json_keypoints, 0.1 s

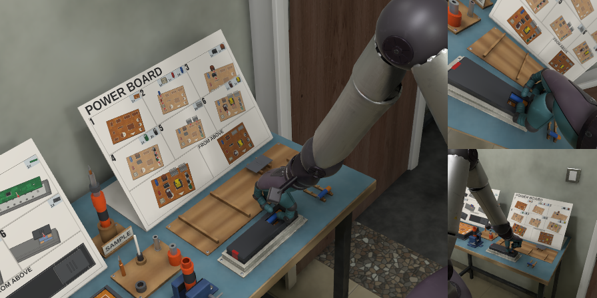R 501 197 31, 1 -2 -100, 94 35 0, 6, tips 18 30 106, 19 58 107, 7 44 69, -10 41 61, -22 40 55. Camera -313 596 903, 75 -28 -60, -41 -91 -9
{"arm": {"points": [500.0, 199.4, 151.4, 489.1, 192.0, 31.4, 513.3, 201.0, 31.4], "thumb": [18.1, 29.8, 106.2], "index": [19.1, 57.7, 107.4], "middle": [6.7, 43.6, 68.7], "ring": [-10.0, 40.9, 61.0], "little": [-21.8, 40.2, 55.4]}}

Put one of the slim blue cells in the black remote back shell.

{"arm": {"points": [500.3, 199.5, 152.4, 489.8, 192.1, 32.4, 513.3, 200.8, 32.4], "thumb": [18.2, 31.6, 106.2], "index": [19.0, 58.7, 107.9], "middle": [6.6, 43.5, 69.2], "ring": [-10.0, 41.1, 61.5], "little": [-21.3, 40.0, 55.6]}}
